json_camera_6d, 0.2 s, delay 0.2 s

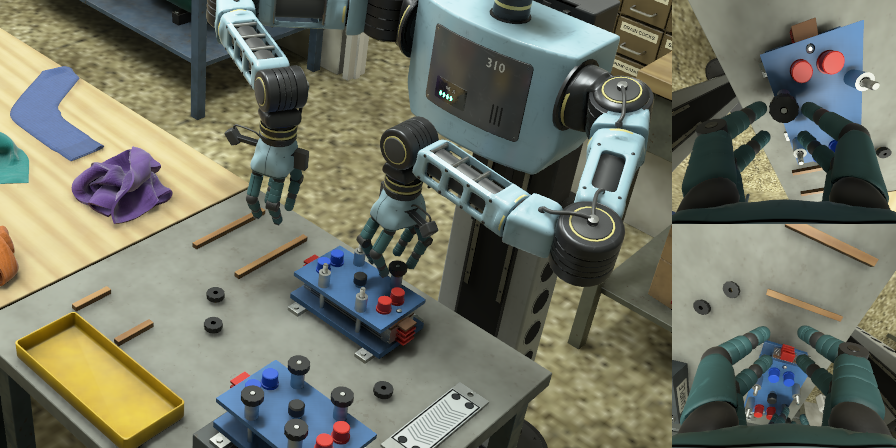R -103 -28 1711, -9 81 58, 39 -51 77, 27, tips 18 -22 131, 19 22 131, -19 22 131, -19 -21 131. L 91 57 1683, -9 81 58, -86 23 -45, 35, tips 18 26 131, 19 -26 131, -19 -24 131, -19 24 131. Base. Camera 1125, 9 -81 -58
{"right": {"position": [-0.103, -0.028, 1.711], "rotation": [-0.917, -0.291, 0.272, 0.389, -0.507, 0.770], "gripper": 0.027, "thumb": [0.018, -0.022, 0.131], "index": [0.019, 0.022, 0.131], "middle": [-0.019, 0.022, 0.131], "ring": [-0.019, -0.021, 0.131]}, "left": {"position": [0.091, 0.057, 1.683], "rotation": [0.503, 0.539, -0.676, -0.860, 0.232, -0.455], "gripper": 0.035, "thumb": [0.018, 0.026, 0.131], "index": [0.019, -0.026, 0.131], "middle": [-0.019, -0.024, 0.131], "ring": [-0.019, 0.024, 0.131]}, "base": [0.000, 0.000, 0.000]}

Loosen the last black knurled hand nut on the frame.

{"right": {"position": [-0.103, -0.028, 1.711], "rotation": [-0.917, -0.291, 0.272, 0.389, -0.507, 0.770], "gripper": 0.028, "thumb": [0.018, -0.022, 0.131], "index": [0.019, 0.022, 0.131], "middle": [-0.019, 0.022, 0.131], "ring": [-0.019, -0.022, 0.131]}, "left": {"position": [0.110, 0.058, 1.683], "rotation": [-0.529, 0.455, -0.716, -0.844, -0.370, 0.388], "gripper": 0.035, "thumb": [0.018, 0.025, 0.131], "index": [0.019, -0.025, 0.131], "middle": [-0.019, -0.025, 0.131], "ring": [-0.019, 0.024, 0.131]}, "base": [0.000, 0.000, 0.000]}
